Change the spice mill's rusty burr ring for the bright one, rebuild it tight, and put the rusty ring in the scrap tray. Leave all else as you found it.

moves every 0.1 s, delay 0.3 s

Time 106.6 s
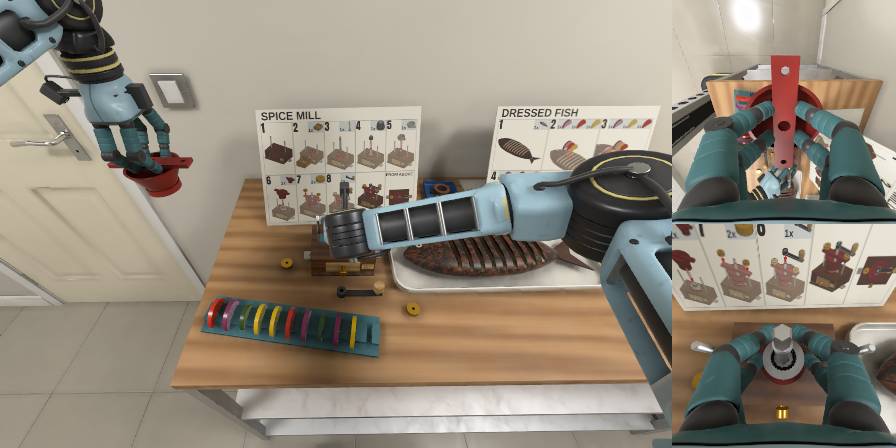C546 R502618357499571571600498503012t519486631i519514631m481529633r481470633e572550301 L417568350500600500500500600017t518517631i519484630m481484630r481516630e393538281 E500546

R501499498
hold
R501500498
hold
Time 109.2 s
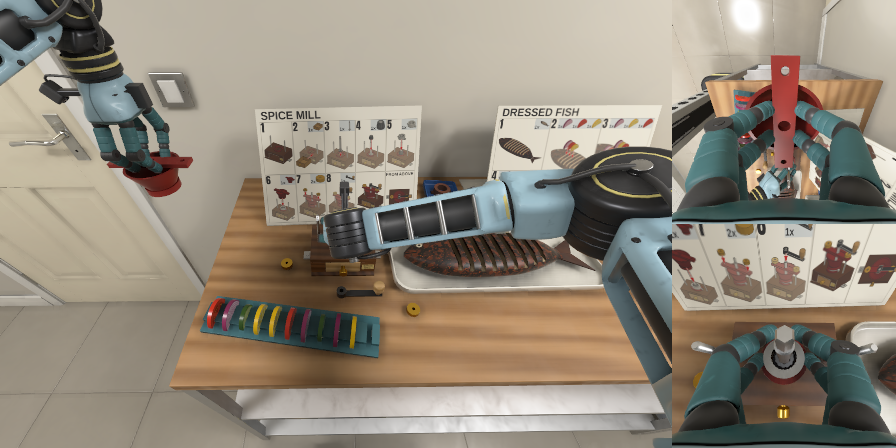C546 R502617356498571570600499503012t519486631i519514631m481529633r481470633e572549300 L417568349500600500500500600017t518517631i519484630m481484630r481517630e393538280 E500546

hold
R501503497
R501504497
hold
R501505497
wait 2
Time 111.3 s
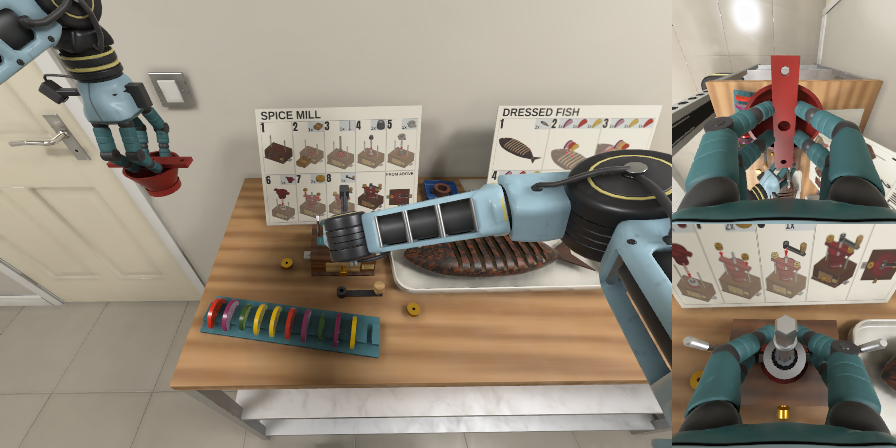C546 R502619356498571570600499503012t519486631i519514631m481538633r481458633e571550300 L417568349500600500500500600017t518517631i519484630m481484630r481516630e394538280 E500546

Rm500490497r500511497
Rm500489497r500512497
Rm500491499r500514497
R502496499m500498500r500505500
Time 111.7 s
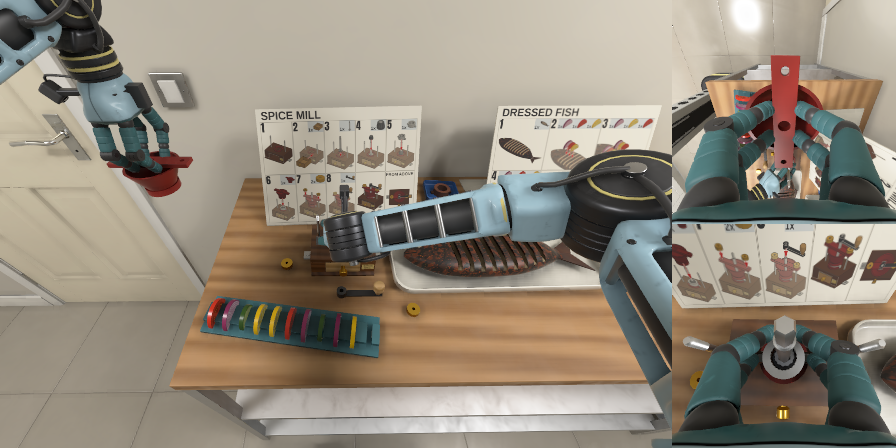C546 R502619356498571570600499503012t519486631i519514631m481534631r481463632e571550301 L417567349500600500500500600017t518517631i519484630m481484630r481516630e393538281 E500546

R502487499m500502501r500494502
R501472499t500498500i500502500m500505500r500492501
R501456498t500495500i500505500m500507500r500491501
R501443498t500488500i500512500m500505500r500495500
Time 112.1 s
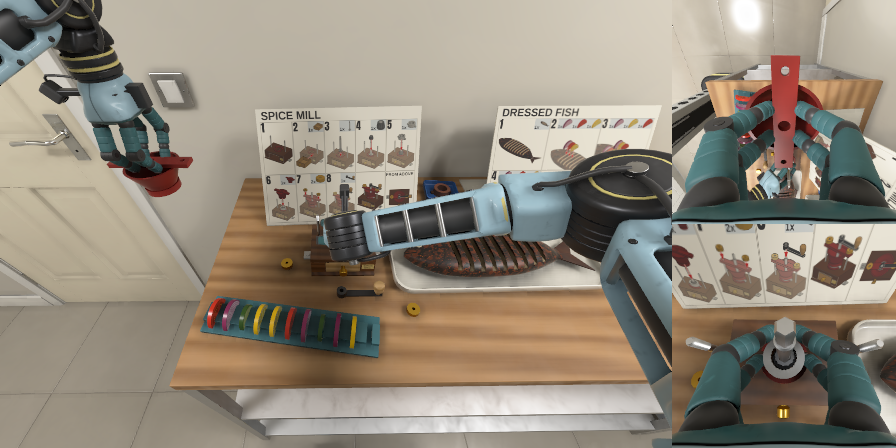C546 R502618356498571570600499503012t519486631i519514631m481530630r481469631e572549300 L417568349500600500500500600017t518517631i519484630m481484630r481516630e393538281 E500546

R502436499m500500501r500501500
R507441493499504502500m500495501r500505500e508471491
R517455484495512505500m500492501r500508500
R531474471491522509500m500492500r500510500
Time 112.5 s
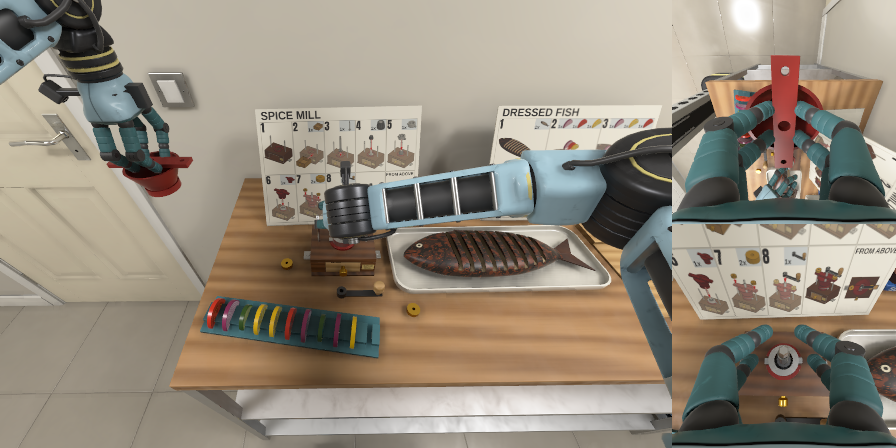C546 R502603356498571570600499503027t519478631i519521631m481535630r481461631e574544299 L417568349500600500500500600017t518517631i519484630m481484630r481516630e393538281 E500546

R543491459487531512500r500508500
R553503452484537514500
R557509448483541515500
R558511447482542516500 L507499499
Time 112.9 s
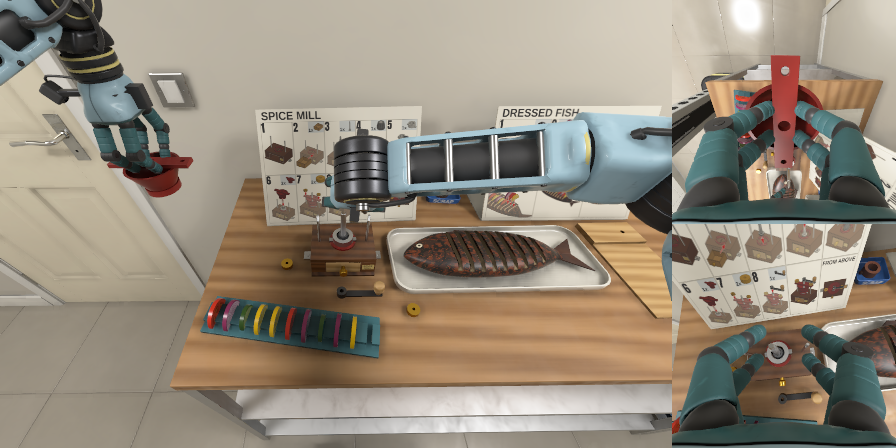C546 R510589348505577564598508482036t519474631i519526631m481527631r481471632e581535295 L417568349500600500500500600017t518517631i519484630m481484630r481516630e394538281 E500546

R558511447482542516500 L517500499
R554516451482541515500e544513471 L533502500
R547523458482539514500 L550505501
R536535469483536513500 L561507502
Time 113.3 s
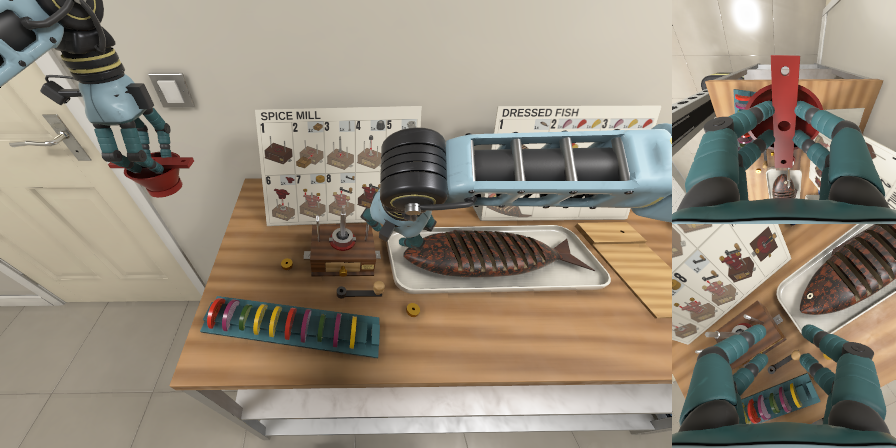C546 R527592332514588545580517442036t519474631i519526631m481526631r481473632e592538290 L418568350500600500500500600017t518517631i519484630m481484630r481516630e393538281 E500546

R523547480485533512500 L566508502
R513556489487530511500 L568508502
R506562495488529511500 L567508502
R502558498490525510500 L567508502499500499500
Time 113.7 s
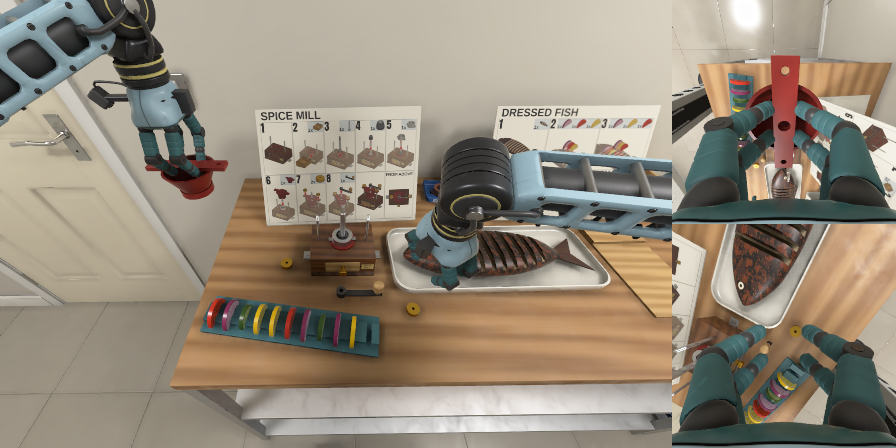C546 R542601319512597521544513411036t519474631i519526631m481526631r481473632e606543281 L435570351500600500500500600017t518517631i519484630m481484630r481516630e398538285 E500546

R501548498492520508500e500518501 L567508502
R501533498495513505500 L568508501
R501517498498507503500 L568508501
L567508502501499500500
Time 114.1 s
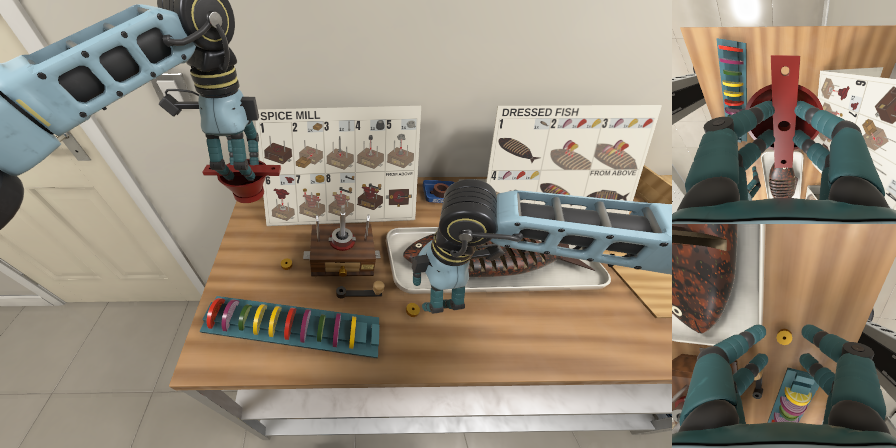C546 R544622317504600504511503401036t519474631i519526631m481526631r481473632e608553279 L458574352500600499500501600017t518517631i519484630m481484630r481516630e410537292 E500546

R500500499500501501500 L567508502
L563510501
L556513501500500499500
R499499499 L542519501
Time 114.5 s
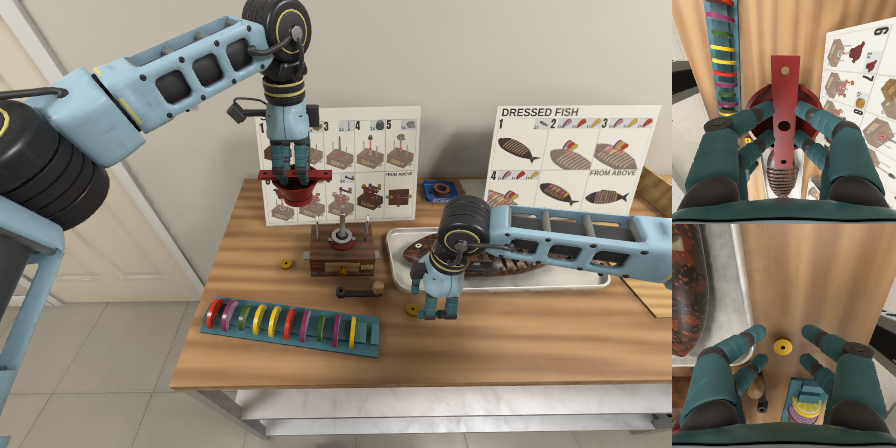C546 R544628317500600500502500400036t519474631i519526631m481526631r481473632e608556279 L484577354499600499499501600017t518517631i519484630m481484630r481516630e433538299 E500546

L524527500
L509531499
L500532499
L498525499
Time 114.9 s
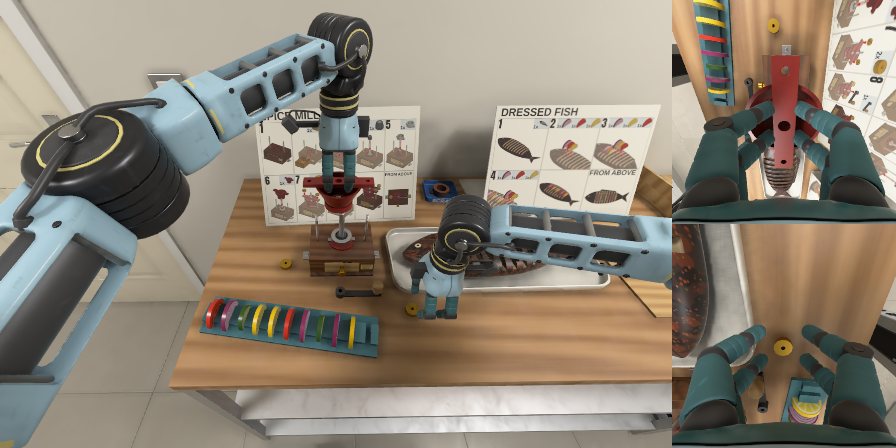C546 R544628317500600500502500400036t519474631i519526631m481526631r481473632e607556279 L500584354500600498499502600017t518517631i519484630m481484630r481516630e449541299 E500546

hold
L499504498
hold
hold
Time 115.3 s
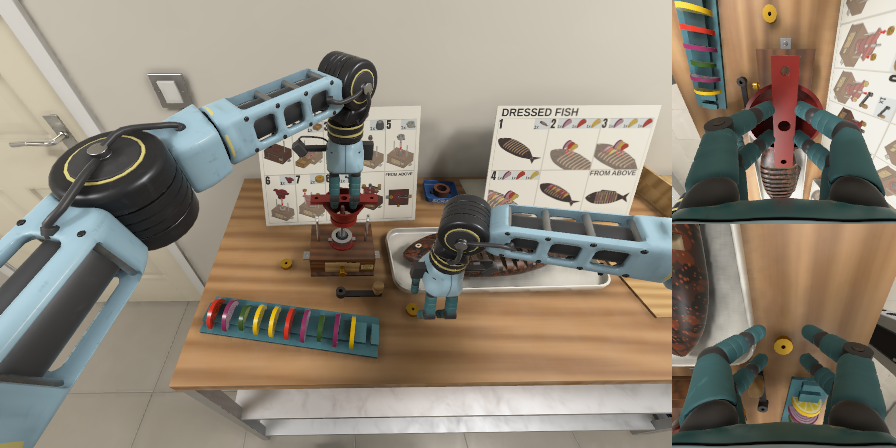C546 R544628317500600500502500400036t519474631i519526631m481526631r481473632e608556279 L501594355500600498499502600017t518517631i519484630m481484630r481516630e448545300 E500546

hold
hold
hold
R498499499 L497498498
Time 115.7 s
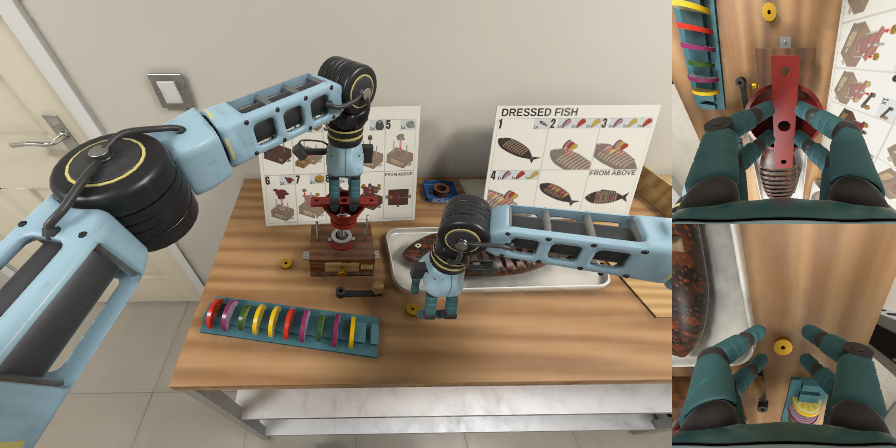C546 R544628317500600500502500400036t519474631i519526631m481526631r481473632e608556279 L501594355500600498499502600017t518517631i519484630m481484630r481516630e447546300 E500546

R497499499 L496498498
hold
hold
hold
R499499499
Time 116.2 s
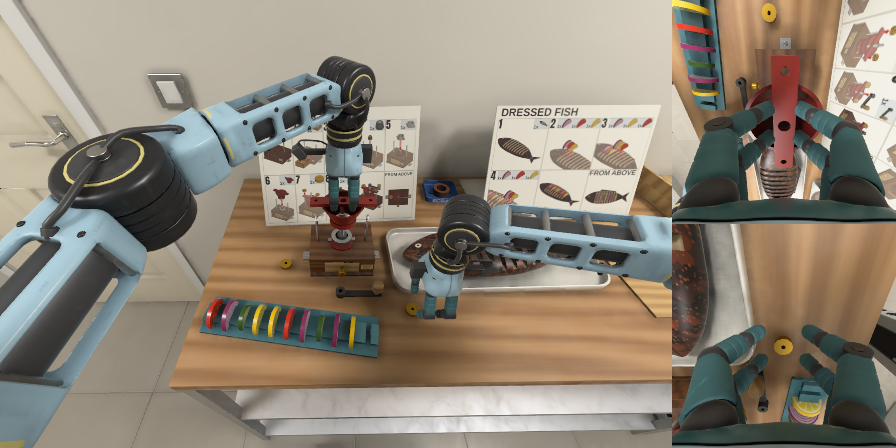C546 R543628317500600500502500400036t519474631i519526631m481526631r481473632e608556279 L501594355500600498499502600017t518517631i519484630m481484630r481516630e447546300 E500546

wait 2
L499501498501499500500
L499504497502499500500
L499507497
L498508498501499500500
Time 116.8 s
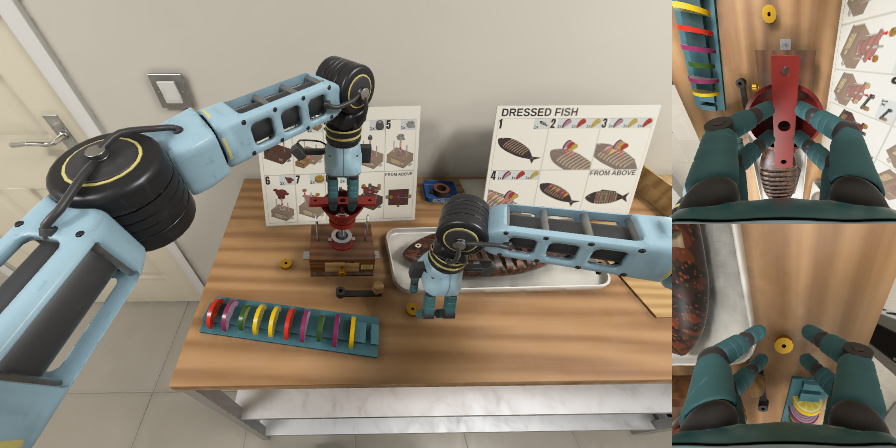C546 R543628317500600500502500400036t519474631i519526631m481526631r481473632e608556279 L500594355500600498499502600017t518517631i519484630m481484630r481516630e447546300 E500546

L498509498
L499508498
L499505498
hold
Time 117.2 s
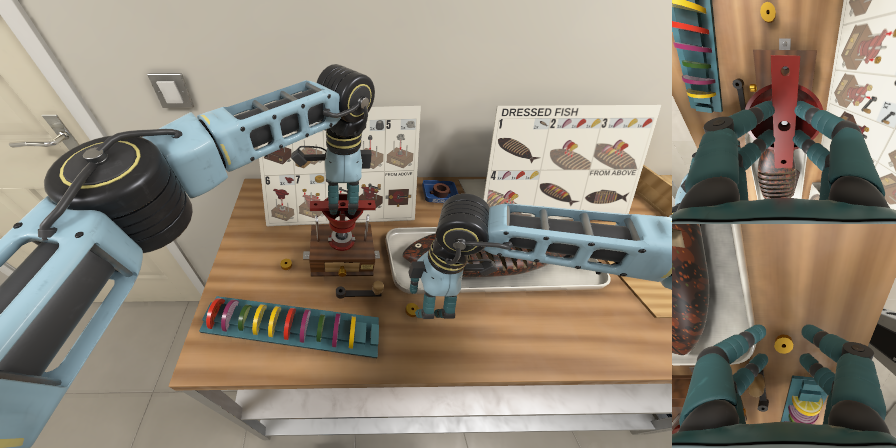C546 R543628317500600500502500400036t519474631i519526631m481526631r481473632e608556280 L500598354500600500498500600017t518517631i519484630m481484630r481516630e445547301 E500546

hold
hold
hold
hold
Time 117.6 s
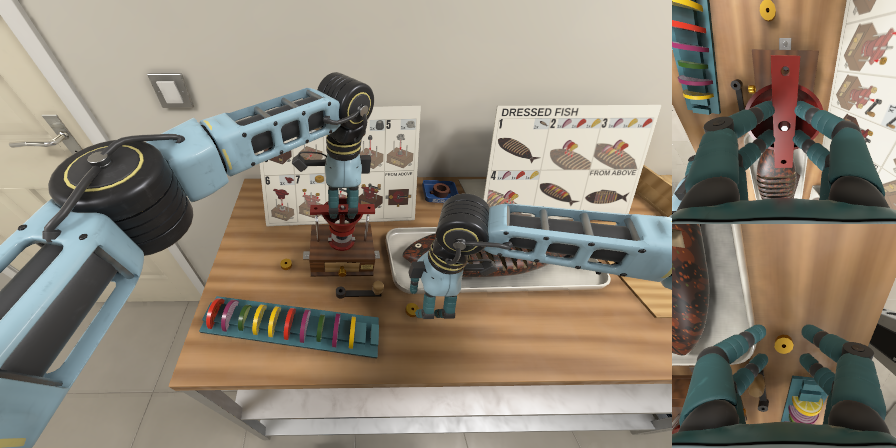C546 R543628317500600500502500400036t519474631i519526631m481526631r481473632e608556279 L500600354500600500498500600017t518517631i519484630m481484630r481516630e445548301 E500546

hold
L499503498
L499507498
L499510498
L498509498
L498506498
hold
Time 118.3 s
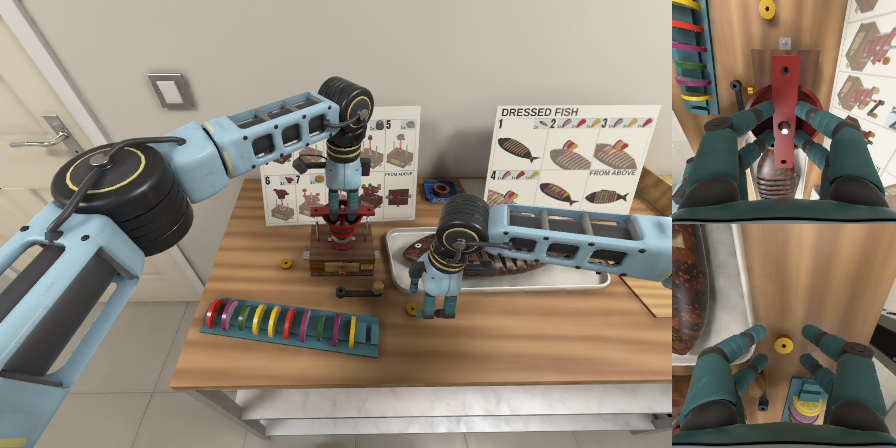C546 R543628317500600500502500400036t519474631i519526631m481526631r481473632e608556280 L501601354500600500498500600017t518517631i519484630m481484630r481516630e445548301 E500546

hold
L499498498
hold
hold
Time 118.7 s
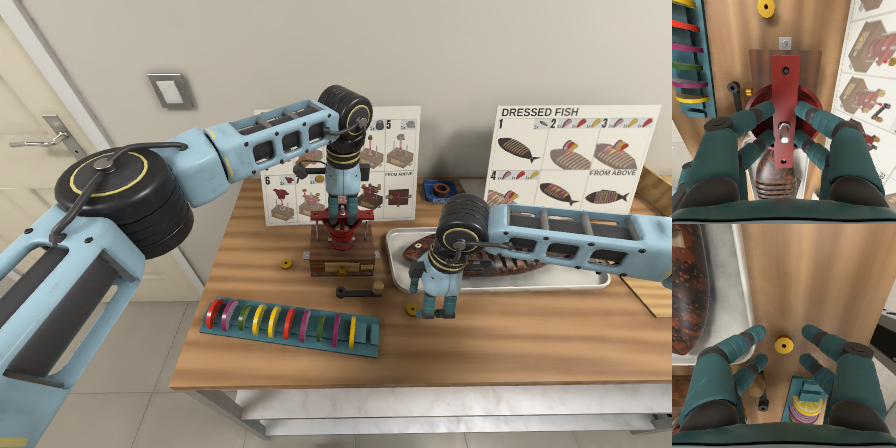C546 R543628317500600500502500400036t519474631i519526631m481526631r481473632e608556279 L500604354500600500498500600017t518517631i519484630m481484630r481516630e445550301 E500546

L499503498
L499509498
L499513498
L499513498
L499508498
hold
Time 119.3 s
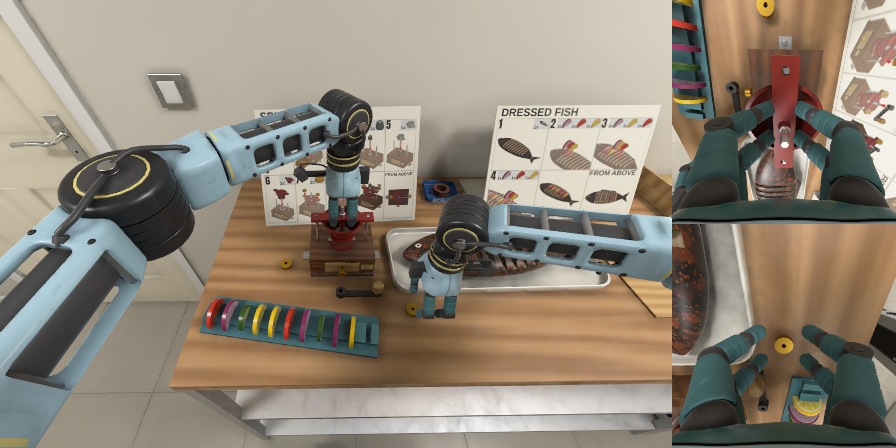C546 R543628317500600500502500400036t519474631i519526631m481526631r481473632e608556279 L500606354500600500498500600017t518517631i519484630m481484630r481516630e445551301 E500546

Lt500466482i500546458m500548457r500452455
hold
hold
L499502498
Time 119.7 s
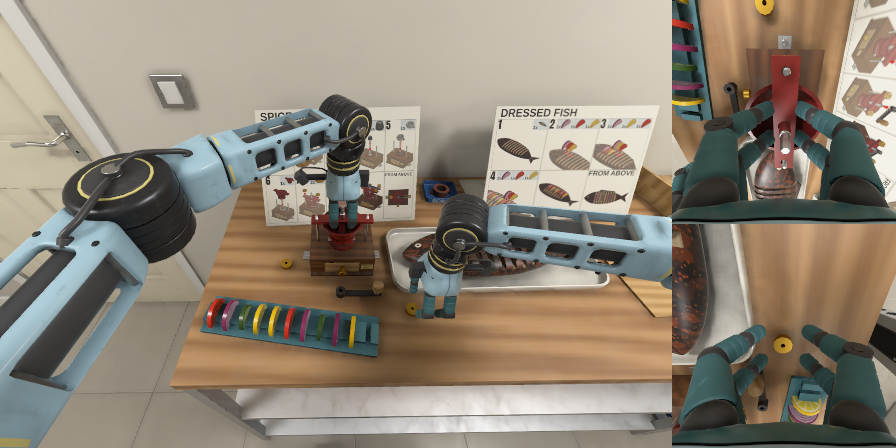C546 R543628317500600500502500400036t519474631i519526631m481526631r481473632e608556280 L501607355500600501498499600017t518517631i519484630m481484630r481517630e445552302 E500546

L499498498
L498497499
hold
L498498498
hold
L498499498
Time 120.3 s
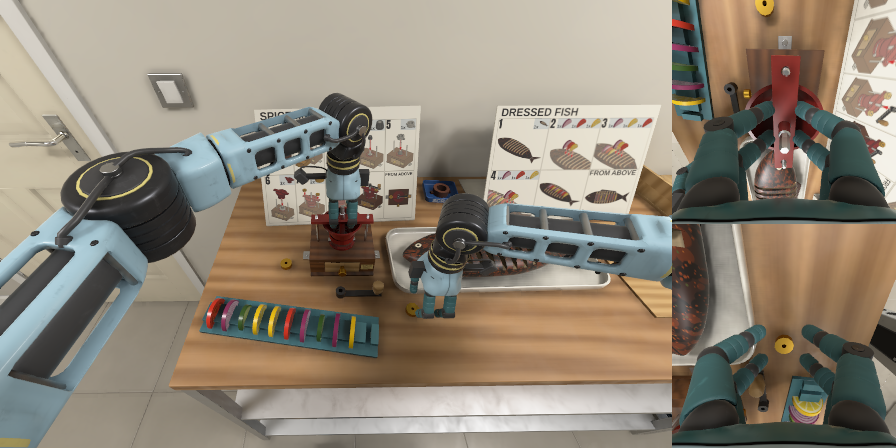C546 R543628317500600500502500400036t519474631i519526631m481526631r481473632e607556280 L500607354500600500498500600017t518517631i519484630m481484630r481517630e445551301 E500546

hold
hold
L498500498
hold
L499500498
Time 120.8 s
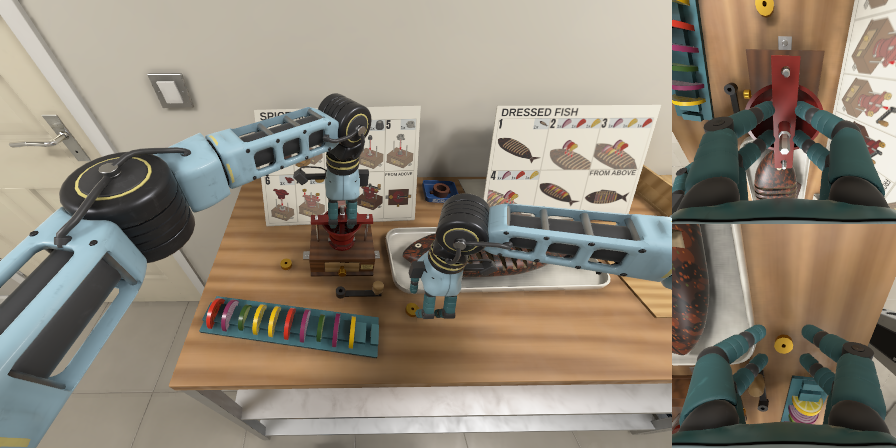C546 R543628317500600500502500400036t519474631i519526631m481526631r481473632e608556280 L500607354500600500498500600017t518517631i519484630m481484630r481517630e444551301 E500546

L499501498
L499502498
L499503498
L499503498
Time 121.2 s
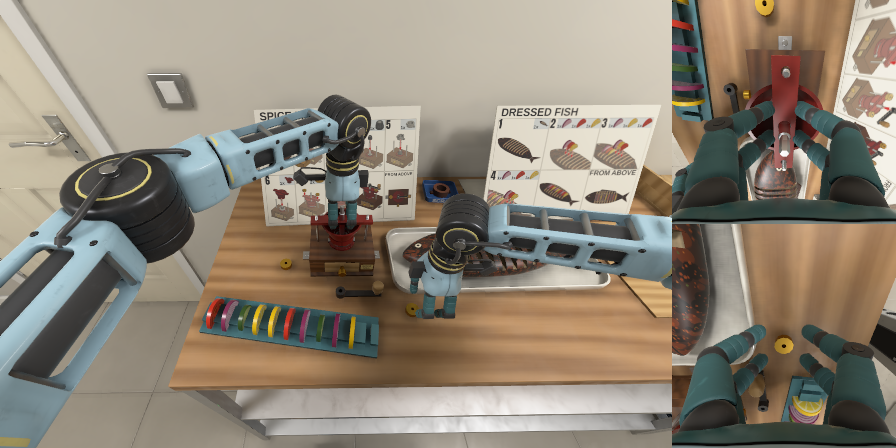C546 R543628317500600500502500400036t519474631i519526631m481526631r481473632e607556279 L500608354500600500498500600017t518517631i519484630m481484630r481517630e444552301 E500546

hold
hold
hold
hold
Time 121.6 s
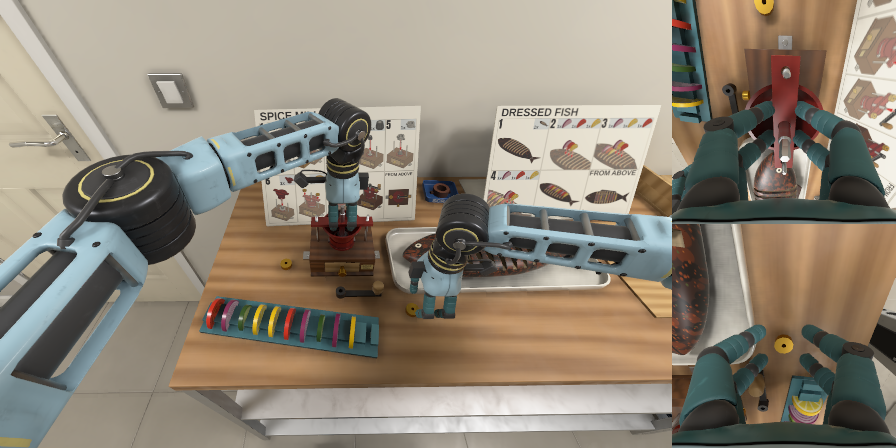C546 R543628317500600500502500400036t519474631i519526631m481526631r481473632e608556280 L500609355500600500498500600017t518517631i519484630m481484630r481517630e444552301 E500546

hold
L499502499t500481492i500529483m500530483r500469482
Lt500501500i500501500m500501500r500501500
Lt500502500i500498500m500498500r500502500
Lt500504500i500496500m500496500r500504500
Lt500507500i500492500m500493500r500507500
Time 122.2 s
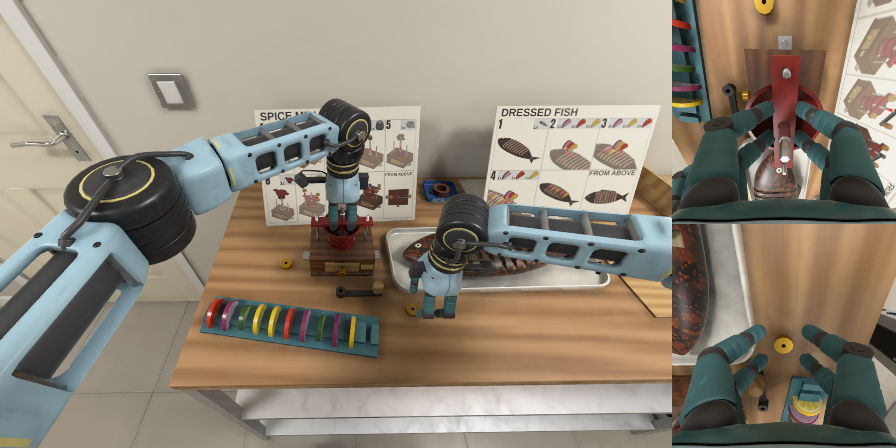C546 R543628317500600500502500400036t519474631i519526631m481526631r481473632e608556280 L500609355500600500498500600017t518517631i519484630m481483630r481517630e445552301 E500546

Lt500508499i500491500m500492500r500508500
Lt500505500i500495501m500494501r500505501
Lt500502500m500497500r500502500
L498499498i500499501
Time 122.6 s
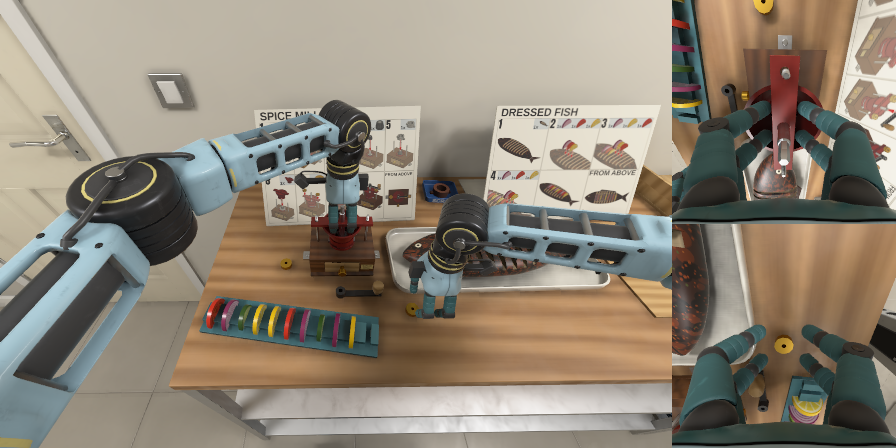C546 R543628317500600500502500400036t519474631i519526631m481526631r481473632e607556280 L500610355500600500498500600030t518524631i519478630m481478631r481523631e445553301 E500546

Lr500501500
Li500498501
Lt501501501m500498501
Li500497501
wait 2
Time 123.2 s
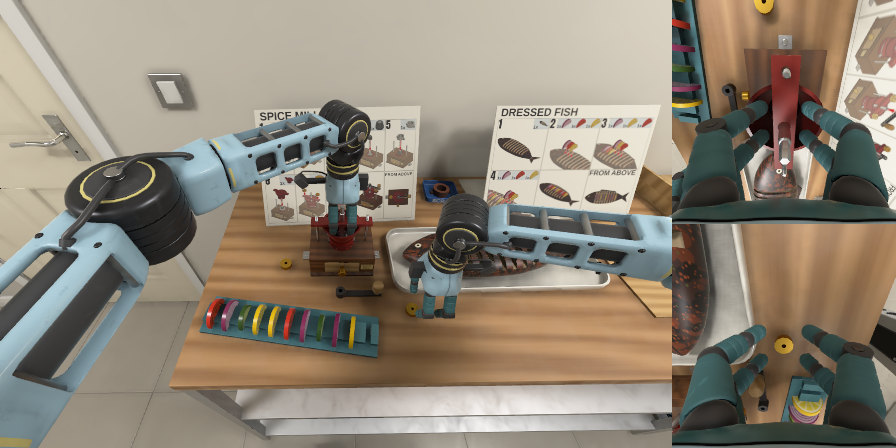C546 R543628317500600500502500400036t519474631i519526631m481526631r481473632e607556280 L500609355500600500498500600034t519525631i519475631m481475631r481526631e444553301 E500546

Li500496500m500497500
L498495499t500502500
L498486499
L499475498
L499466498t500500499i500500501m500501500
L494465497t500499500i500502500
L485470495
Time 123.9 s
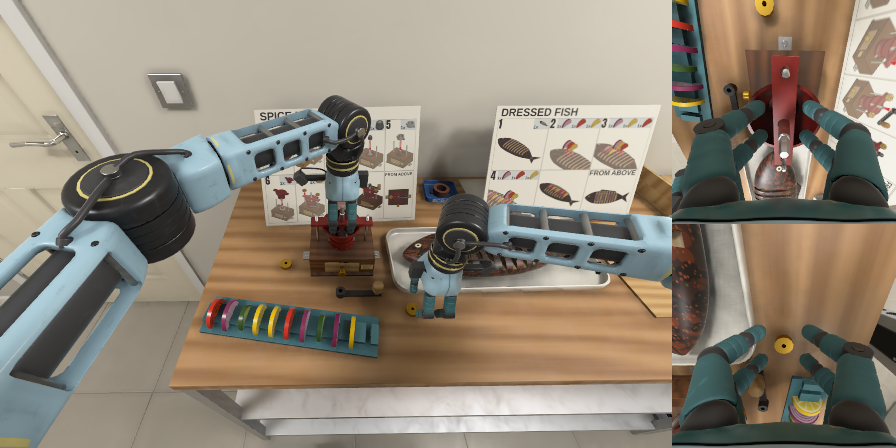C546 R543628317500600500502500400036t519474631i519526631m481526631r481473632e608556280 L500606355500600500498500600039t519527631i519472631m481473631r481526631e445551301 E500546

L468480492
L449491489
L435499486e436496493
L429504484
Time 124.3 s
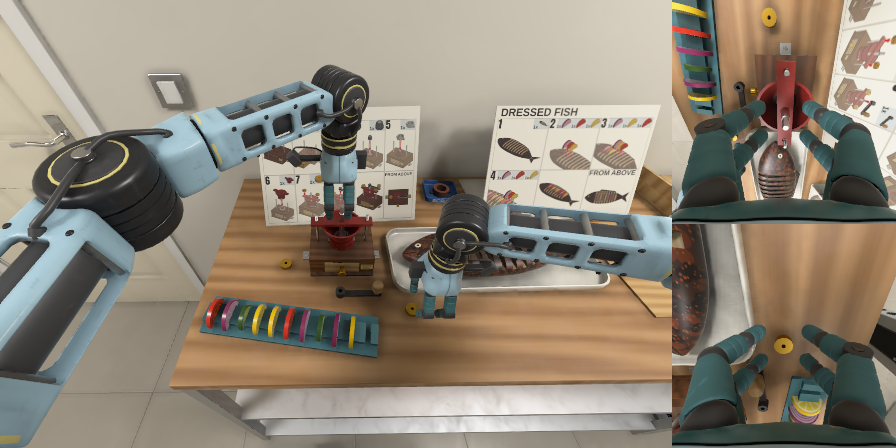C546 R543628317500600500502500400036t519474631i519526631m481526631r481473632e607556280 L496595354500600501498499600037t519526631i519474631m481474631r481526631e439546301 E500546

L434510484
L444519486
L458531490
L472545493
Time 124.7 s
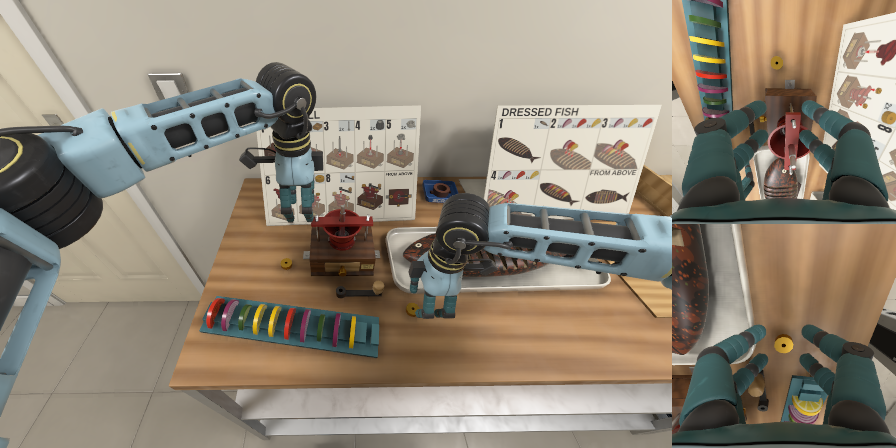C546 R543628317500600500502500400036t519474631i519526631m481526631r481473632e608555280 L474596349500600501498499600036t519526631i519474631m481474631r481526631e417545297 E500546

L485554496
L493560497
L497556498500501500500
L499546498
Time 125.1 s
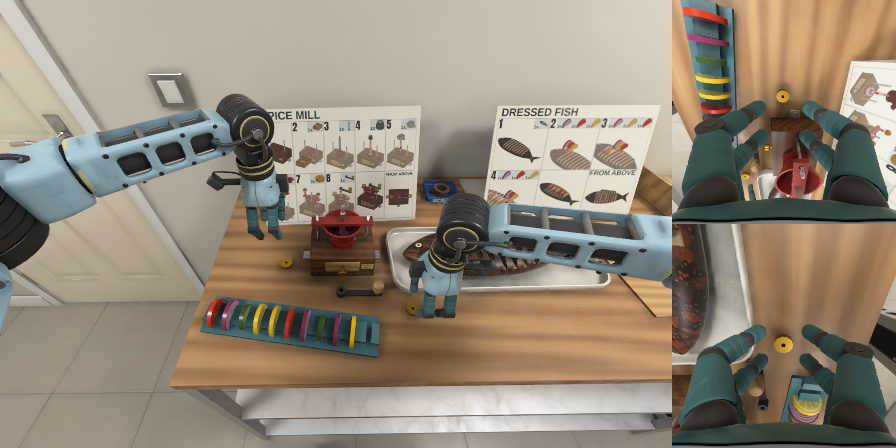C546 R543628317500600500502500400036t519474631i519526631m481526631r481473632e608555280 L463607347500600500498500600036t519526631i519474631m481474631r481526631e408549294 E500546

L500530498
L500515498
hold
L500501499
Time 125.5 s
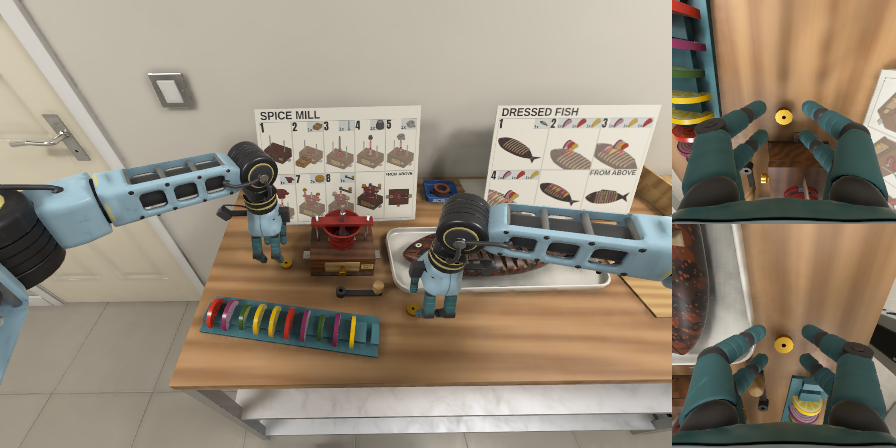C546 R543628317500600500502500400036t519474631i519526631m481526631r481473632e608555280 L462625346500600500498500600036t519526631i519474631m481474631r481526631e407557294 E500546

hold
hold
hold
hold
hold
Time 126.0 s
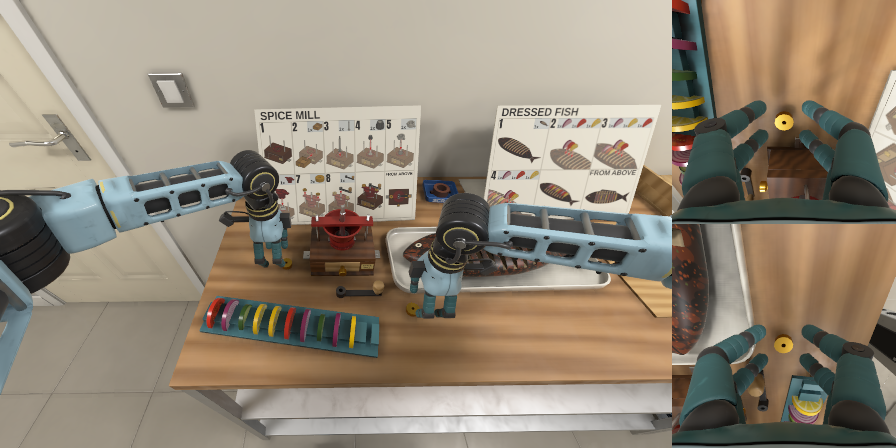C546 R543628317500600500502500400036t519474631i519526631m481526631r481473632e608555280 L462628346500600500498500600036t519526631i519474631m481474631r481526631e407559294 E500546

L501500499
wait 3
R500509499 L500508499
R500518500 L501517499
R500524500 L501524499
R500523500 L500523499
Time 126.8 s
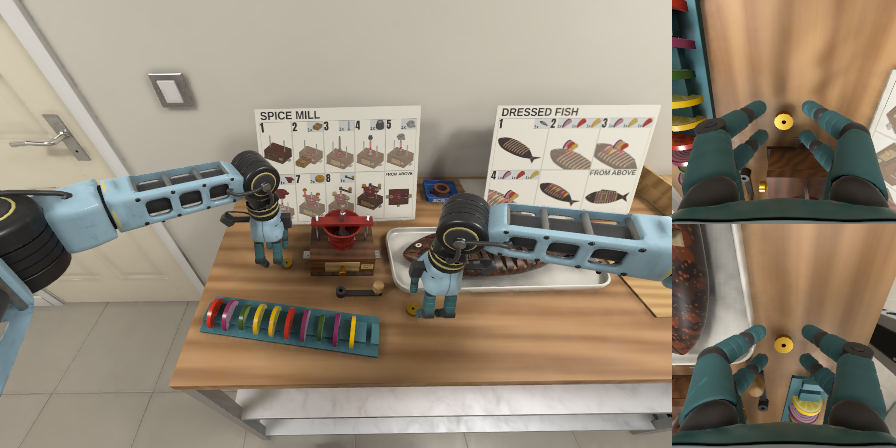C546 R543628317500600500502500400036t519474631i519526631m481526631r481473632e608556280 L462628346500600500498500600036t519526631i519474631m481474631r481526631e408559294 E500546

R500516499 L500516498
hold
hold
Rr500499500
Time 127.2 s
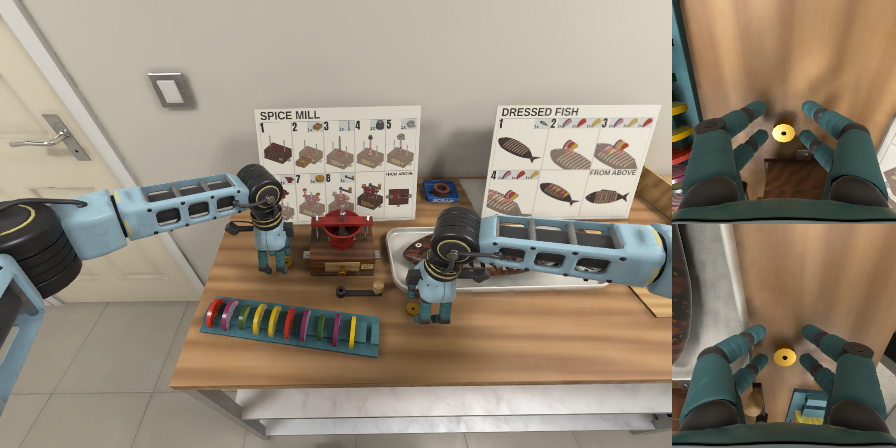C546 R543636317500600499502499400036t519474631i519526631m481526631r481474631e607558281 L463636346500600500498500600036t519526631i519474631m481474631r481526631e409562294 E500546

L499500500
hold
Rt500505500i500495500m500495500r500505500 Lt500494500i500505500m500505500r500496500
hold
R500500499t500505500i500495500m500495500r500505500 Lt500494500i500505500m500505500r500496500
Rt500501500i500498500m500498500r500501500 Li500505500m500505500r500496500
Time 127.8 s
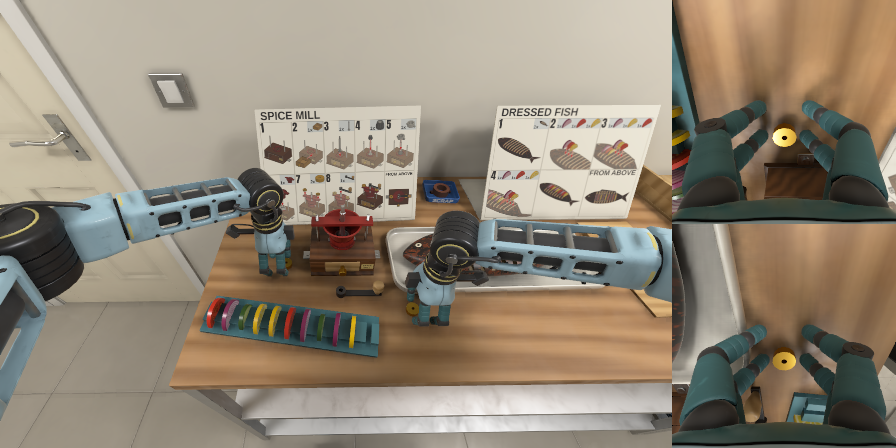C546 R543636317500600500502500400035t519475631i519526631m481526631r481475631e607559281 L463637346500600500499500600036t519526631i519474631m481474631r481526631e409563295 E500546

Rt500514495i500479492m500479492r500521492 Li500501500m500501500r500498500
Rt500526487i500462479m500462479r500538478 Lt500494498i500508498m500508498r500493498
Rt500526486i500462476m500460475r500540474 Lt500499500i500501500m500502500r500497500
Rt500489505i500514506m500500501r500499501
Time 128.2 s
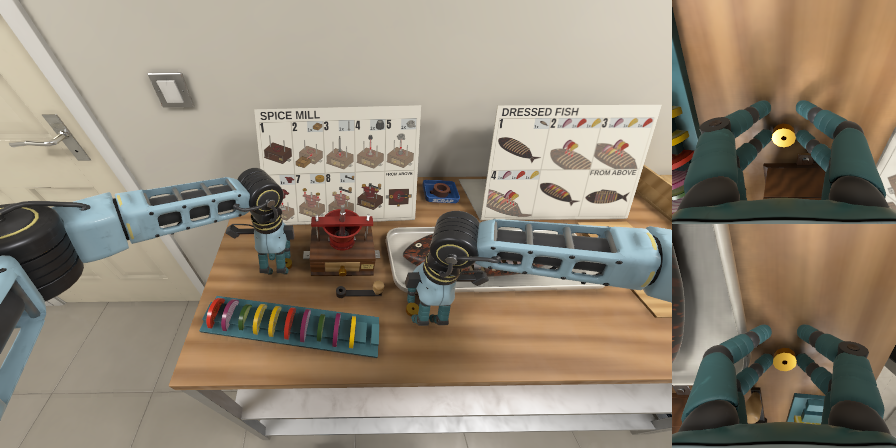C546 R543637317500600500502500400025t519480631i519521631m481521631r481480631e607559281 L462637346500600500498500600024t519520631i519479631m481479631r481522631e409563294 E500546

Ri500516507
Rm500500501 Lr500497500
hold
Rm500498500 Lr500496500
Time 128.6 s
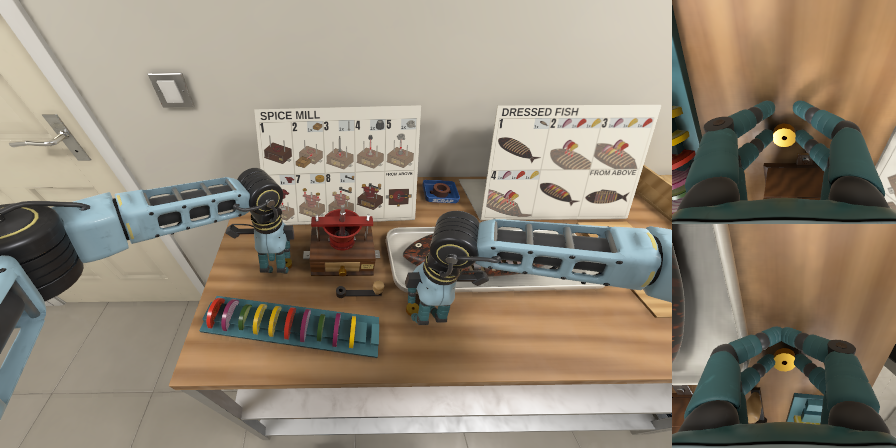C546 R543637317500600500502500400001t519489628i519506626m481519631r481481631e607559281 L462637346500600500498500600019t519518631i519482631m481480631r481520631e409563294 E500546

Lm500502500
Rm500497500
Rm500497499 Lm500503500r500496499
Rr500502500 Lm500503499
R500496499m500497499 L500496499
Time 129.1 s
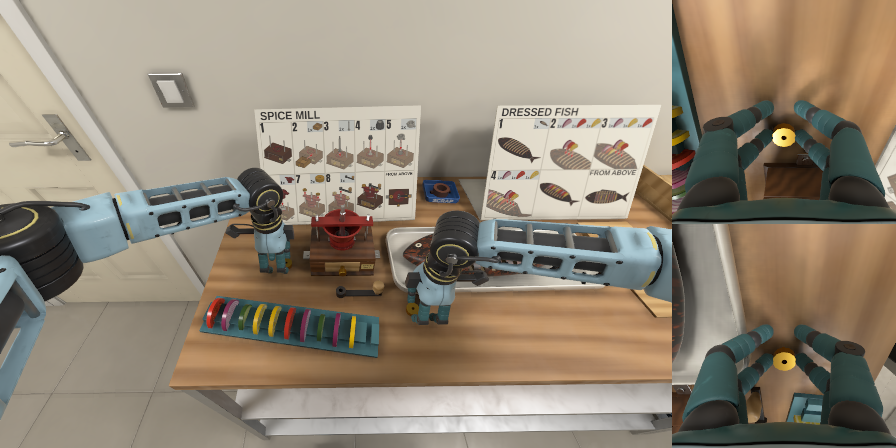C546 R543637317500600500502500400021t519481631i519519631m481520632r481480632e607559281 L462637346500600500498500600020t519518631i519482631m481480632r481520632e409563295 E500546

R500490499m500497499r500502499 L500490499m500503499r500496499
R500477499r500503499 L500479499
R499463499m500496499 L500465499m500504499r500495499
R500449499 L500451499r500495498
R499438499r500504499e503476496 L500440498e498473499
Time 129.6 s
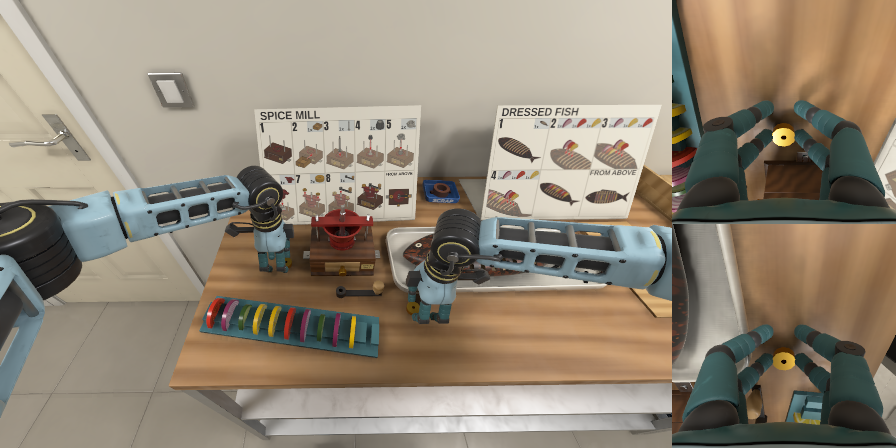C546 R543633317500600500502500400021t519481631i519519631m481519631r481480632e607558280 L463634346500600500499500600020t519518631i519482631m481480632r481519632e408562294 E500546

R499433501e500475498 L501435499m500505499
R497433504e495474502 L504435501m500505498
R492442510 L510442503
R487455519 L518453507m500506498
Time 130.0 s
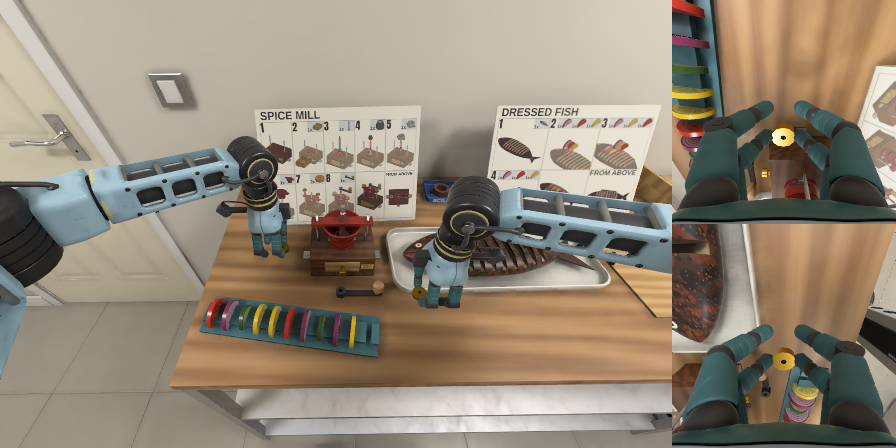C546 R543614318500600500502500400021t519481631i519519631m481519631r481480632e609551278 L463615346500600501498499600020t519518631i519482631m481480632r481519631e407553294 E500546

R481469529m500496498r500505498 L528467510
R476482537 L537480514
R472491544r500505498 L540489515
R469496548m500495499 L536495514
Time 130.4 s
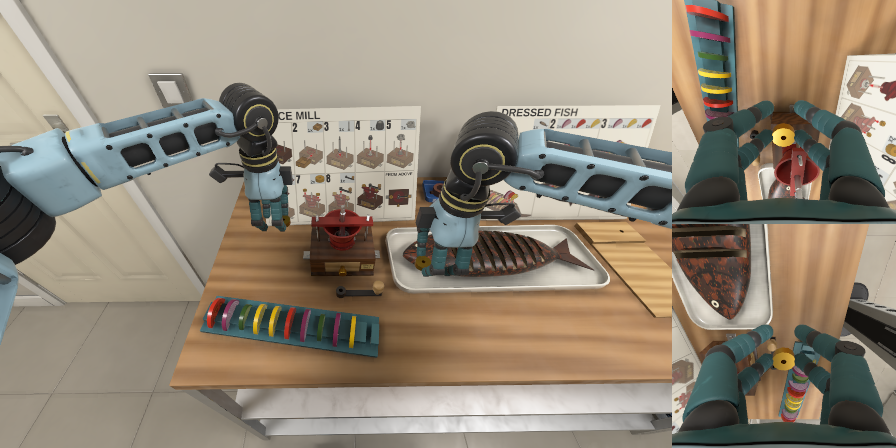C546 R540598322500600500502500400021t519481631i519519631m481519631r481480632e606546281 L467599348500600500498500600020t519518631i519482631m481480631r481519631e410547295 E500546

R467499550m500495499 L526498509m500506498r500495498
R466500550r500505499 L514500504
R469501545 Lm500507498r500494498
R474500537
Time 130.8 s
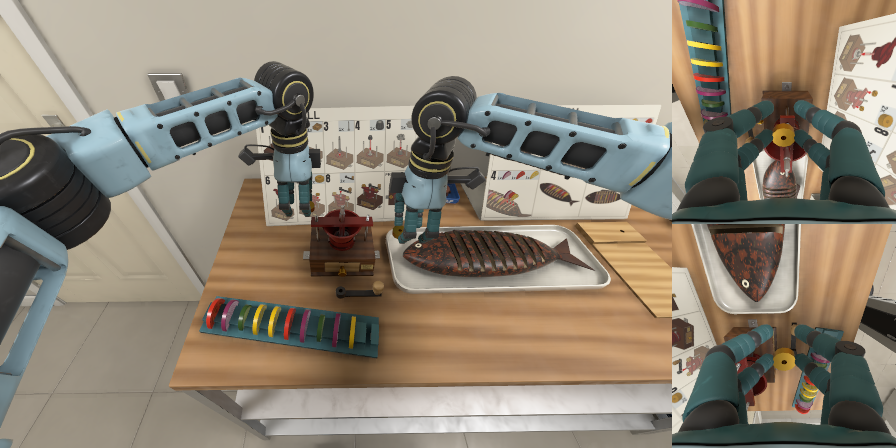C546 R531595337500600498502498400021t519481631i519519631m481519631r481481631e593543290 L479595353500600499499501600020t519518631i519482631m481480631r481519631e423545299 E500546

R482500526m500494499
Rr500506499
R497500505 Lr500494499
Rm500494498r500506498
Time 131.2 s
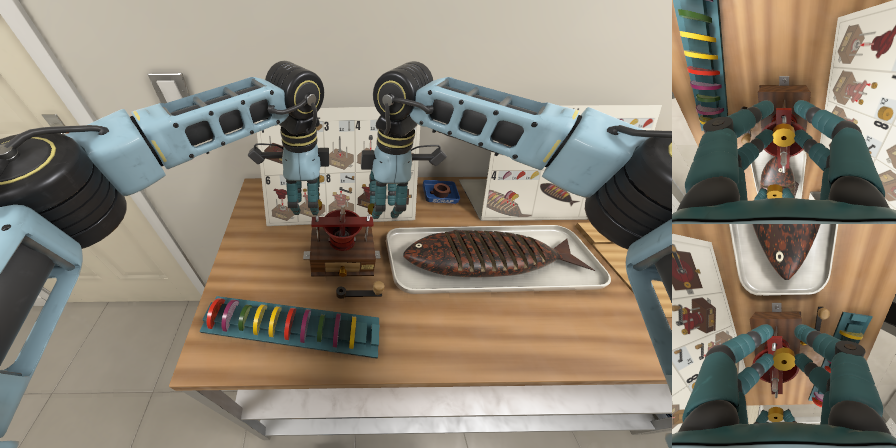C546 R520595353500600498502498400021t519481631i519519631m481519631r481481631e574544299 L482596354500600500499500600020t519518631i519482631m481481631r481519631e428545300 E500546

hold
Rr500506498 Lr500493498
Lm500507499
hold
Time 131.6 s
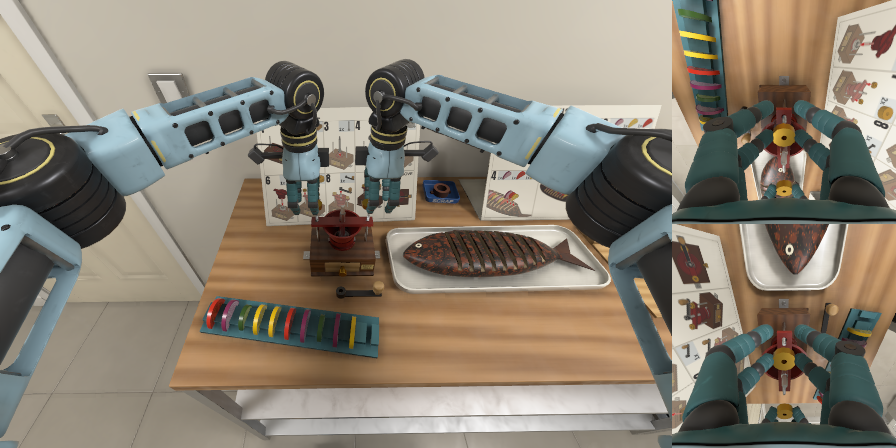C546 R519595355500600499502499400021t519481631i519519631m481519631r481481631e572544299 L482596354500600500499500600020t519518631i519482631m481481631r481519631e427545300 E500546

Rr500507498
Lm500507498
Lr500492498
hold
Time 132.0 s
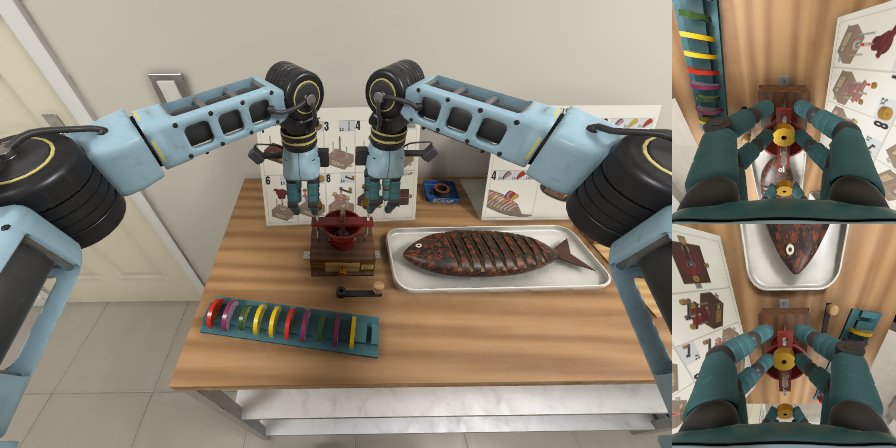C546 R519595355500600500502500400021t519481631i519519631m481519631r481481631e572544299 L482596354500600500498500600020t519518631i519482631m481481632r481519631e428545300 E500546

R501499498
Rm500493498
hold
Lm500507497
Lr500492497
Rr500508498 Lm500508497
hold
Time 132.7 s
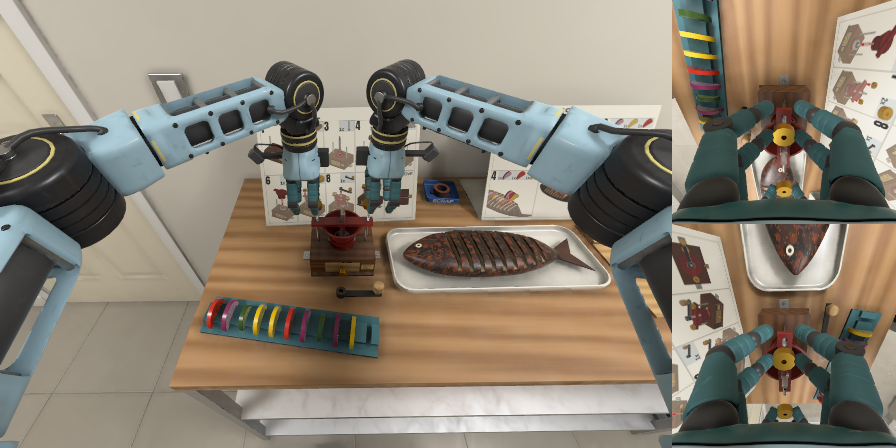C546 R520595355500600500502500400021t519481631i519519631m481519631r481481631e572544299 L482596354500600500498500600020t519518631i519482631m481481632r481519631e428545300 E500546

R500501498m500493497r500508497 L500500499
R501506498500500501500 L500505499
R503511498 L501511499500500499500
R503512499 L501513499
